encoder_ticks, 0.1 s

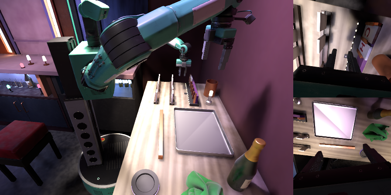R joints 149 52 -128 85 -59 105 -155, 549 -422 430, 0 0 -100, 0 -100 0, 110. L joints 113 21 -124 80 -64 70 -59, 677 125 135, 1 1 -100, 95 -30 1, 30. Torso joints 611. Base. Camera 207 -924 614, 14 84 -53, 99 -17 -1
3739,2640,591,3010,1381,3241,284,110,3335,2284,637,2962,1324,2848,1376,30,611,0,0,2048

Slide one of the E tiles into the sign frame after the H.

3739,2641,590,3011,1380,3240,283,110,3382,2344,612,3115,1301,2811,1449,30,612,0,0,2048
